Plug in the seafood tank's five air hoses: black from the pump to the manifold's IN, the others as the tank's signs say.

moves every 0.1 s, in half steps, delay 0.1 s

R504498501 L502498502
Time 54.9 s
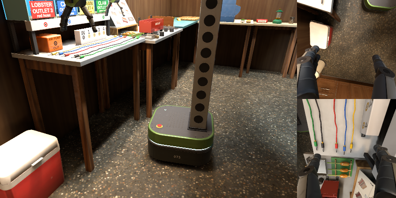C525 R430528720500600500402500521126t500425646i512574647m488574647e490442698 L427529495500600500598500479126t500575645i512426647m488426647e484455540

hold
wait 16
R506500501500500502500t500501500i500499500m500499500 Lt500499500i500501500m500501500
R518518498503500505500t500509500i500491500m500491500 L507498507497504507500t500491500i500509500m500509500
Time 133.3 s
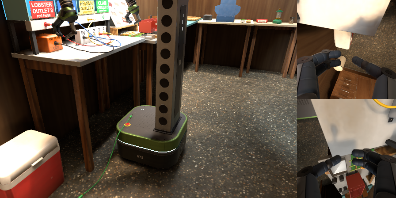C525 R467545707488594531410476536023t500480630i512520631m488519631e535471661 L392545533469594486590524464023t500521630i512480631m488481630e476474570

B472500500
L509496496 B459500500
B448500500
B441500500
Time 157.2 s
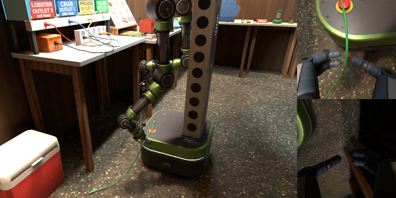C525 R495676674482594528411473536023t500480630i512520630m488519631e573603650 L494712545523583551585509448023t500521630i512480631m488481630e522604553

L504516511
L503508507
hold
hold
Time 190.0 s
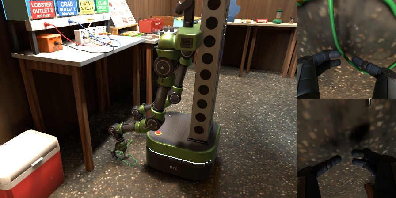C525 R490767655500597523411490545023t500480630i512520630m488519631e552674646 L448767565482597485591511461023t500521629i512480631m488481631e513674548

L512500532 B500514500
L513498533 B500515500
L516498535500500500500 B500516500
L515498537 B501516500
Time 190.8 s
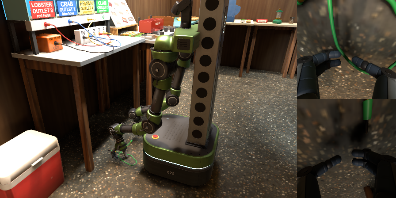C525 R485768643500597523411490545023t500480630i512520630m488519631e546674634 L448767565482597485591510461023t500521629i512480631m488481631e508674539

L513500533 B501515500
L513498533 B501514500
L512498530 B500513500
L513498527 B500511500
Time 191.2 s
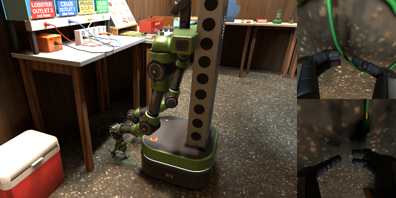C525 R482767637500597523411490545023t500480630i512520630m488519631e544674628 L448768565482597485591511461023t500521629i512480631m488481631e504674535

L511498523 B500510500
L508500520 B500508500
L506500515 B500507500
L504498511 B500505500
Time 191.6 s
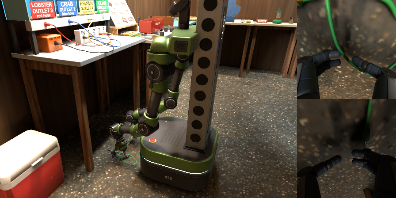C525 R480767633500597523411490545023t500480630i512520630m488519631e542674624 L448767565482597485591511461023t500521629i512480631m488481631e503674532

L503498507
hold
hold
hold
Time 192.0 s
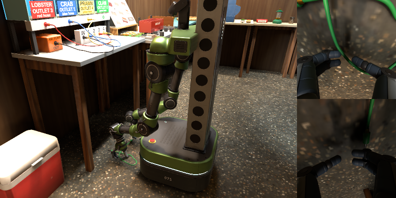C525 R480767632500597523411490545023t500480630i512520630m488519631e542674622 L448767566482597485591511461023t500521629i512480631m488481631e502674532

hold
R493496498 L498500501t500503500i500497500m500497500
R483492496500498500500 L498502501t500512500i500488500m500488500
R468490495500496500500 L496502501t500516505i500484505m500484505
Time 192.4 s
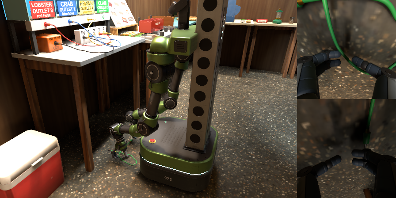C525 R480767632500597523411490545023t500480630i512520630m488519631e542674622 L448768566482597485591511461024t500521629i512480631m488480631e502674532

R459490495500494500500 L496502501
R454496492 L496502501
R451500491500494500500 L496502501
R458504491 L496502501
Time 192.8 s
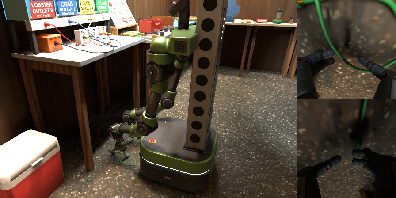C525 R474766631500597523410490543023t500480630i512520630m488519631e535673622 L447768566482597485591511461053t500535634i512466635m488466635e501673532

R465506494500496500500 L496502501
R476506494 L496504501
R481506497 L494504502
R490502497500498500500
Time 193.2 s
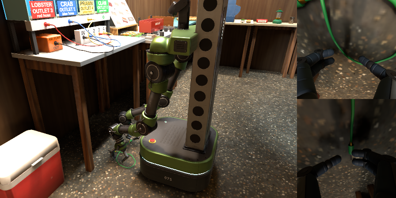C525 R467767630499597523409490540023t500480630i512520630m488519631e527670622 L447769566482597485591510461055t500537634i512464636m488465636e500673533

L496502501
hold
L498500501
hold
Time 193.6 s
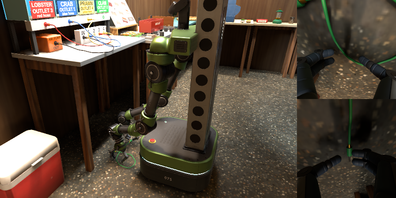C525 R465768630499597523409490539023t500480630i512520630m488519631e525670622 L446769567482597485591511461055t500537634i512464636m488465636e499673534

hold
R491508504501506502500
R483516507499510503500
R483522505
R489524504500506500500
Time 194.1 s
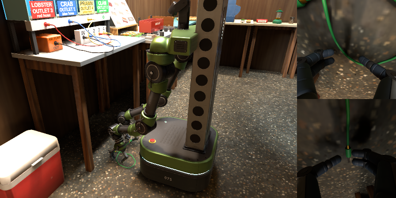C525 R464769630499597523410489542023t500480630i512520630m488519631e523669622 L446769567482597485591511461055t500537634i512464636m488465636e499673534

R494524502
R498524501
R502522499
R500516500
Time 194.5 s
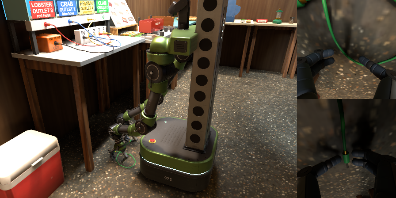C525 R463774631500597523411489544023t500480630i512520630m488519631e516666623 L446769567482597485591511461055t500537634i512464636m488465636e499673534

R502510499
Rt500499501
Rt500498502
Rt500497503
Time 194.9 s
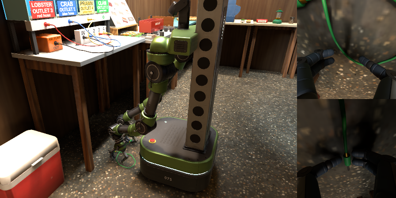C525 R463775631501597523411490544021t500482627i512520630m488519631e513664623 L446769567482597485591511461055t500537634i512464636m488465636e499673534

hold
Rt500501503i500496500m500496500
Rt500502502i500495500m500495500
Rt500502502m500495500
Rt500502502i500495500m500495500
Rt500503502i500495500m500495500
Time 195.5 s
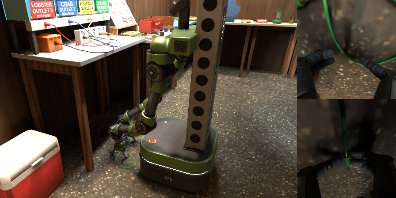C525 R463775631501597523411490544016t500483628i512516630m488515631e514664623 L446769567482597485591511461055t500537634i512464636m488465636e499673534

Ri500495500m500501500
R496506501i500495500m500501500
Rt500498501i500498500
Rt500500501i500499499m500497499
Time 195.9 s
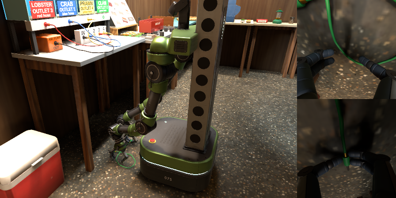C525 R463775630501597523411490544013t500483628i512511631m488514631e514664623 L446769567482597485591511461055t500537634i512464636m488465636e499673534

Rt500503499i500498498m500495498
Rt500505499i500497498m500494498
Rm500496498
Rm500497499
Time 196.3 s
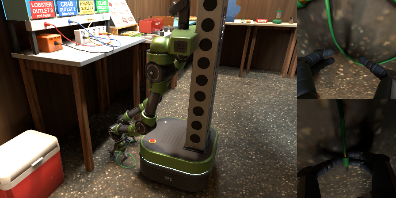C525 R463775631501597523411490544011t500483627i512510629m488511630e513664623 L446769567482597485591511461055t500537634i512464636m488465636e499673534

Ri500499500m500498499
hold
hold
R496494501t500510496i500494497m500493496 L500484500t500492495i500508495m500508495
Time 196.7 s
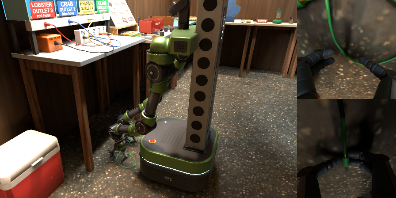C525 R463775631501597523411490544010t500483627i512510629m488511630e513664623 L446769567482597485591511461055t500537634i512464636m488465636e499673534

R496484501t500518489i500488493m500487492 L500470500t500488495i500512495m500512495
R498474501501500502500t500522483i500483488m500482488 L500452500t500489496i500511496
R501468502t500518487i500484490m500483490 L500442500500502500500t500492498i500508498m500508498
R507470512t500513492i500487492m500486492 L499448503501512502500t500494499i500506499m500506499
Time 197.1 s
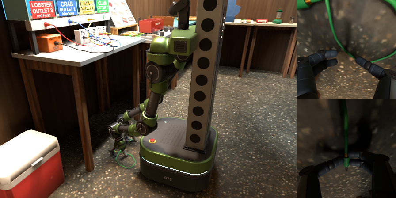C525 R462773631500597523411489544006t500487625i512510630m488511630e516666623 L446765567482597485591511461036t500527630i512474631m488474631e501673532

R513472527t500512494i500487493 L497458510502524506500t500499500i500501500m500501500
R521474543m500486492 L496470517503534507500t500494497i500504498m500504498
R526476556 L493476526502540506500t500498500i500502500m500502500
R530480561 L489482532501544502500t500494497i500504498m500505498
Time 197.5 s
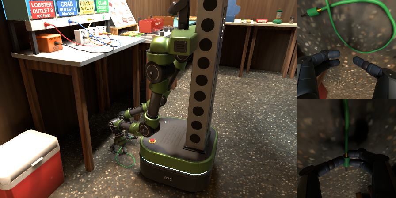C525 R464768635499597523411489544006t500487625i512510630m488511630e523669624 L445757568479597489586513450027t500522629i512478630m488478630e505674530

R532482565 L489486537497546499500t500491495i500508497m500508497
R535484566 L488490539497546497500t500499500i500501500m500501500
R534486564 L486492540496544495500t500504503i500499502m500498502
R529490557 L486496540497544497500
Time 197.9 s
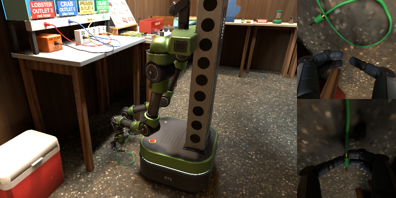C525 R470765646499597523411489544006t500487625i512510630m488511630e531672627 L443755574476597495569513429013t500514625i512484628m488485628e504674532

R525494548 L486500540497544499500
R518494536 L488504539498546501500
R514496525 L488506539500546500500i500499500
R510498513 L488506539500546500500
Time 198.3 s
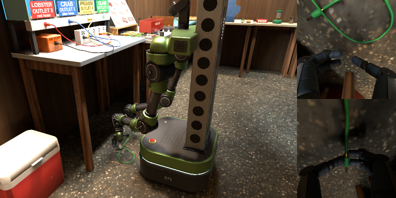C525 R475764655499597523411489544006t500487625i512510630m488511630e535673628 L441755582477597499547510412022t500520629i512482631m488481631e501673537

L488510539500544500500
L487512537500544500500
R500498500 L486516536500544500500
L489520532500546500500
